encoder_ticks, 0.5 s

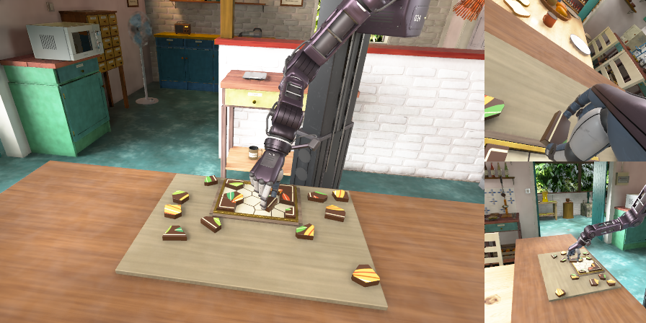R joints -35 16 56 87 22 -46 26, 86 -577 82, 1 0 -100, 27 -96 0, 25, tips 13 14 104, 12 65 105, 5 38 53, -8 36 47, -18 36 42. Torso joints 926. Base. Camera 445 -1028 497, -62 62 -48, 69 72 4
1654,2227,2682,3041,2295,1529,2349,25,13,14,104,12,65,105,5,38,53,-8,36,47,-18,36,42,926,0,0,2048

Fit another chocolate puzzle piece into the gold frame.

1948,2127,2855,2994,1794,1274,2782,9,14,26,102,14,53,103,5,38,53,-8,36,47,-18,36,42,926,0,0,2048
